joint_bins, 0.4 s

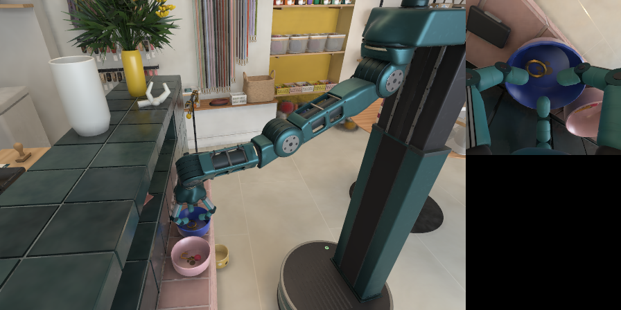R joints -9 61 29 -40 -93 -86, 656 17 44, 0 0 -100, -6 100 0, 40, tips 0 -29 136, 24 14 136, -24 14 136. Torso joints 638. Camera 686 635 642, -22 -83 -52, -97 26 0

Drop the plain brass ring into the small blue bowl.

126 108 203 122 85 93 94 128 124 132 130 130 131 124 130 131 128
